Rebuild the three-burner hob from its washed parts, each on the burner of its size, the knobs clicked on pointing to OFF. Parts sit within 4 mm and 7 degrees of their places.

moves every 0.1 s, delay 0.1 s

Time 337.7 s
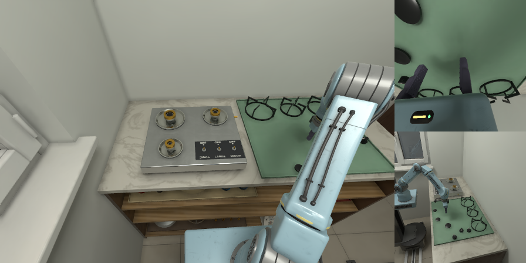C546 R631651382500600500400500495069e585553331

R554508504
R552508503
R549509504
R542510503
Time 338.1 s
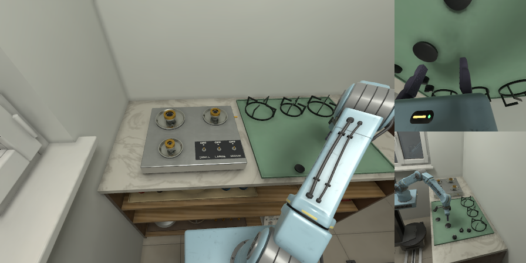C546 R654654384500600500400500495069e599566333

R530509502
R517506501
hold
hold
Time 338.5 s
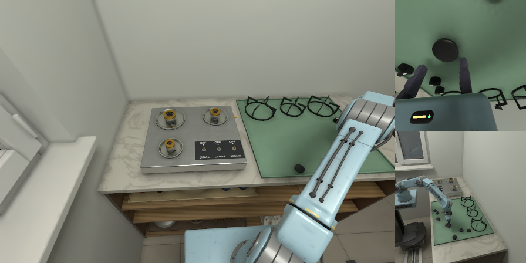C546 R666657384500600500400500495069e608578334

hold
hold
R500506500
R500512499
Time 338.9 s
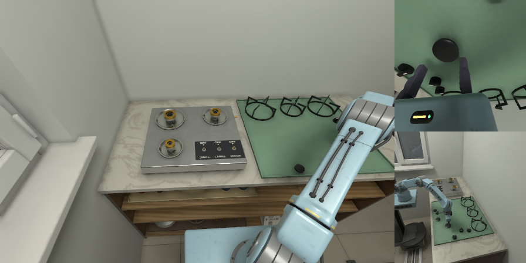C546 R666658384501600500400501495069e608578334

R500517499
R500518499
R500515499
R501510500500500500460
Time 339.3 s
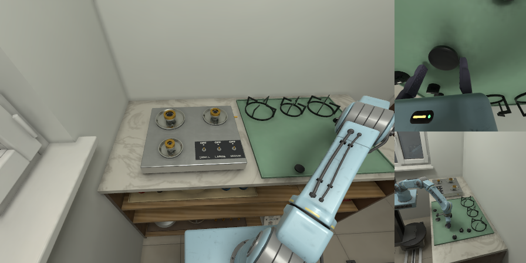C546 R666665384500600500400500495069e609581334

R501505500500500500460
R502502500500500500460
R501501500500500500460
R501501500500500500490
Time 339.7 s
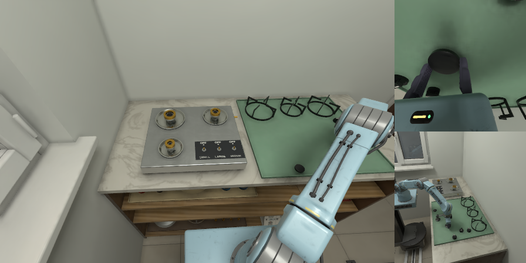C546 R666667384500600500400500495057e610583335

R500501500500500500490
R500501500500500500490
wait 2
R500495500
R498489500
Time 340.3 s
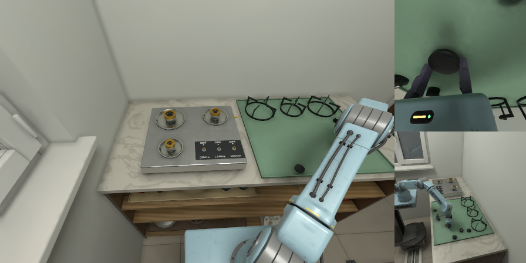C546 R666667384500600500400500495056e610583335

R489482502e488484502
R477479504500499500500
R464479506500497500500
R455481506500496500500
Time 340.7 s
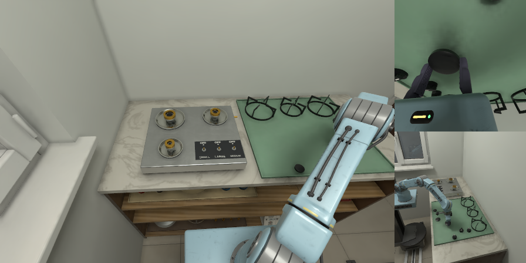C546 R661660385500600500400500494056e606576335

R449483507500495500500
R449485507500494500500
R450486507500494500500
R449487507499494500500
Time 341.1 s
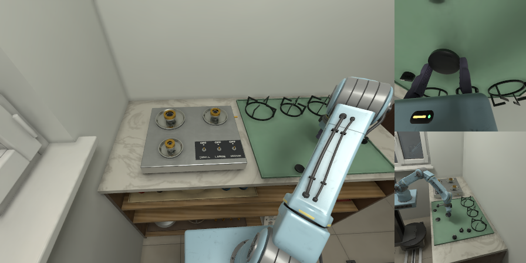C546 R640653388500600501401500487056e592562335

R447487507499494500500
R448488507500494500500
R449488507500494500500
R449488507500494500500
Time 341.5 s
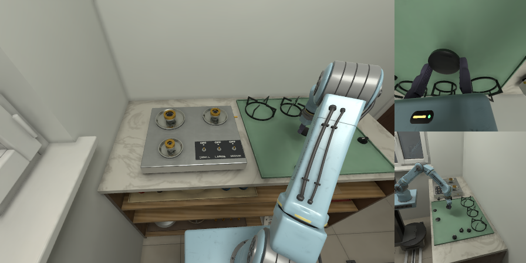C546 R617647391500600500402500478056e579552334

R449489508500494500500
R448489508500494500500
R448489507500494500500
R448489507500493500500
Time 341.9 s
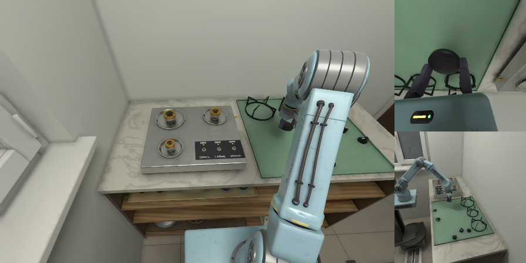C546 R594643394500600500405500469056e567546332

R449490507500493500500
R448490508500494500500
R448490508500494500500
R448490507500494500500
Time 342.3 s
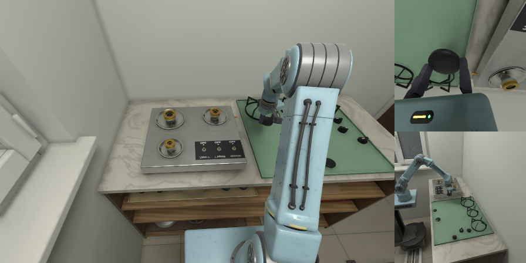C546 R571638397500600500408500460056e555542331

R448491507500494501500
R449491508500494500500
R448491508500493500500
R447491507500494500500
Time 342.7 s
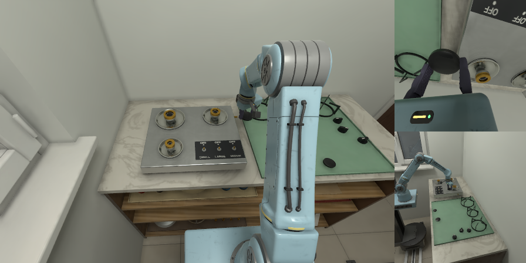C546 R548634401500600500413500451056e545542330

R448491507500494500500e474504502
R448491508500494500500e473505503
R448492508500494500500
R448491507500494500500
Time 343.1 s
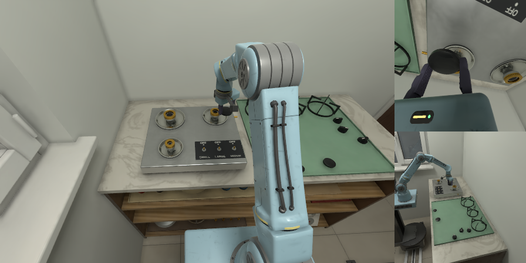C546 R525630404500600500418500443056e534543331

R448492507500494500500
R447492508500493500500
R448493508500494500500
R448493507500494501500
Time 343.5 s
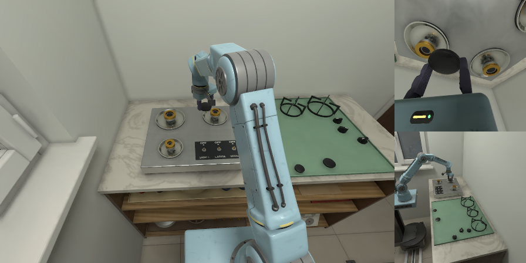C546 R502627407500600500424500435056e524548334

R448493507500494500500
R448494508500495500500
R449495507500495500500
R453496507501495500500
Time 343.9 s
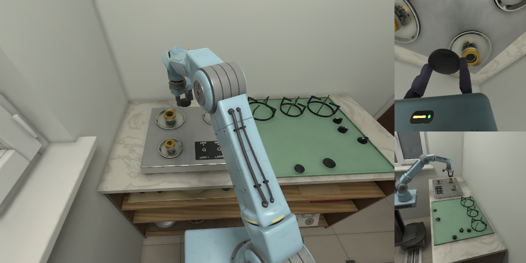C546 R476623411500600500430500428056e509560339

R464499505
R476501503500499501500
R489501502
hold
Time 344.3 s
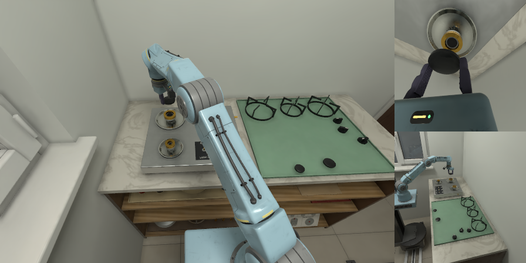C546 R462623412500600500433500426056e502569342

hold
hold
R500508500
R500518500
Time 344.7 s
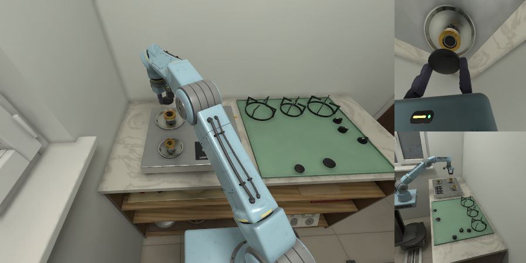C546 R462623413499600500433500426056e502569342

R500526500
R501529500
R501529499
R500526500
